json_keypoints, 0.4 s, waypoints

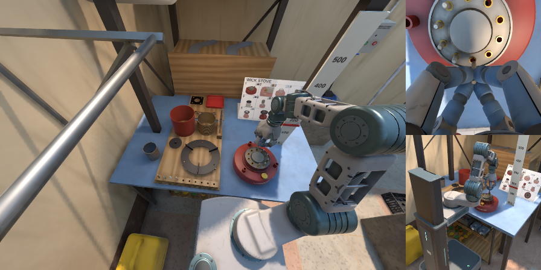R 468 -85 176, 0 1 -100, 78 63 0, 2, tips 0 -10 158, 11 0 157, 0 11 158, -10 0 158. Base. Head 7 53. Camera 14 172 794, 60 7 -80, 12 -99 0
{"arm": {"points": [467.9, -85.6, 296.3, 459.1, -91.8, 176.2, 476.6, -77.7, 176.3], "thumb": [0.0, -10.4, 157.8], "index": [11.3, 0.0, 157.2], "middle": [0.0, 11.0, 158.2], "ring": [-10.4, 0.0, 158.1]}, "base": [0.0, 0.0, 0.000], "head": [0.121, 0.919]}

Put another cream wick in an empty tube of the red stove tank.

{"arm": {"points": [467.9, -85.8, 291.5, 460.6, -91.7, 171.5, 476.2, -79.2, 171.6], "thumb": [0.0, -1.8, 153.6], "index": [-0.8, 0.0, 150.3], "middle": [0.0, -2.5, 151.1], "ring": [3.0, 0.0, 150.7]}}
